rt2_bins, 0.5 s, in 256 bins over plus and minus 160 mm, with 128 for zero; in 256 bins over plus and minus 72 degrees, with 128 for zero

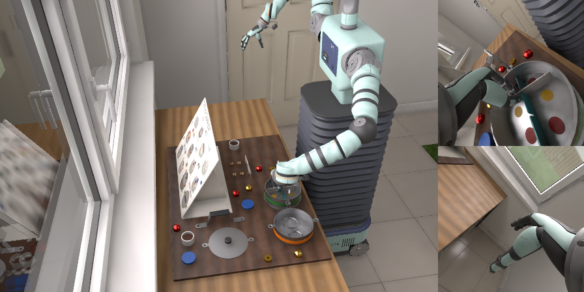R 333 -416 1059, 0 0 -100, 100 0 0, 81, tips 13 -10 103, 18 89 104, 3 90 105. L 407 417 844, 0 -6 -100, -15 99 -6, 0, tips 12 -30 104, 20 -41 105, 5 -44 105. Base. Camera 742 1561 1954, -8 -79 -61, -99 14 -4

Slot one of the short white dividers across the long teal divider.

0 128 128 128 128 128 128 0 128 128 128 128 128 128 128 128 128 128 128 128 128 128 128 210 128 132 128 128 119 128 128 123 128 128 128 128
